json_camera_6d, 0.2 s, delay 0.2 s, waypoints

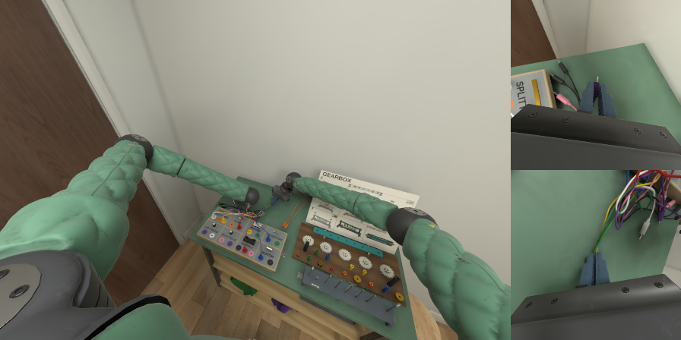R 105 200 1029, -50 69 52, -87 -40 -30, 3. L -111 161 1007, -43 17 89, 80 -38 46, 10. Camera 827, 0 -77 -63
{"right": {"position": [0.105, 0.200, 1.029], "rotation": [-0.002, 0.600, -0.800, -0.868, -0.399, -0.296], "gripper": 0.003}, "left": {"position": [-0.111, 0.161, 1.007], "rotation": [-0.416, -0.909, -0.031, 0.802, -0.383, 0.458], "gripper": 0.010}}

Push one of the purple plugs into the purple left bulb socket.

{"right": {"position": [0.107, 0.200, 1.031], "rotation": [-0.001, 0.600, -0.800, -0.868, -0.398, -0.297], "gripper": 0.000}, "left": {"position": [-0.121, 0.151, 0.972], "rotation": [-0.557, -0.818, -0.142, 0.592, -0.511, 0.623], "gripper": 0.000}}
